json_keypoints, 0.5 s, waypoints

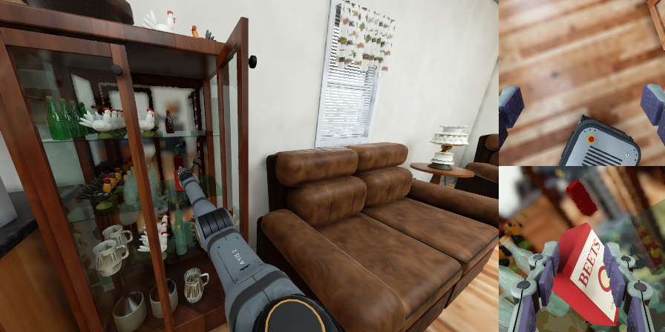R 713 -774 988, 71 -70 -9, -61 -55 -57, 43. L 385 329 1002, 45 17 -87, 44 -89 6, 106. Camera 86 -88 1265, 33 -90 -27, -94 -35 0
{"right": {"points": [627.0, -690.1, 998.2, 731.8, -756.1, 1006.1, 693.4, -791.0, 969.7]}, "left": {"points": [330.7, 309.3, 1107.2, 413.2, 272.8, 1006.0, 357.4, 385.6, 998.4]}}

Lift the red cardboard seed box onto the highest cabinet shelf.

{"right": {"points": [623.8, -688.5, 995.9, 728.6, -754.5, 1004.0, 690.3, -789.5, 967.7]}, "left": {"points": [330.8, 309.3, 1107.0, 413.4, 272.8, 1006.0, 357.6, 385.5, 998.2]}}
